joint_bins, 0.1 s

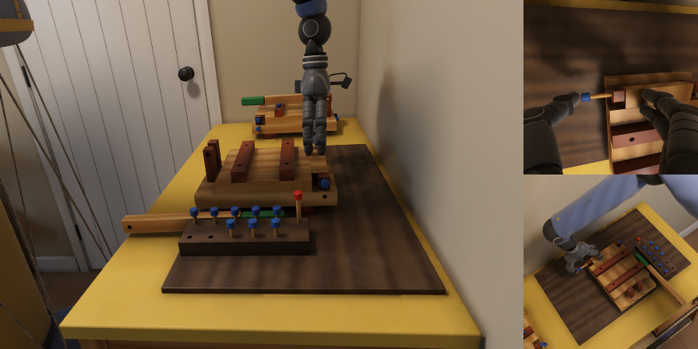R joints 89 16 -127 72 -64 7 -102, 860 -173 106, -5 -16 -99, -34 -92 17, 104, tips 0 -64 177, 15 63 178, -15 63 178. Torso joints 924. Base. Camera 605 -980 394, 12 91 -40, 98 -17 -8

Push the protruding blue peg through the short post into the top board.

128 128 128 128 128 128 128 154 128 133 128 128 123 128 128 123 128 128 128 128 128
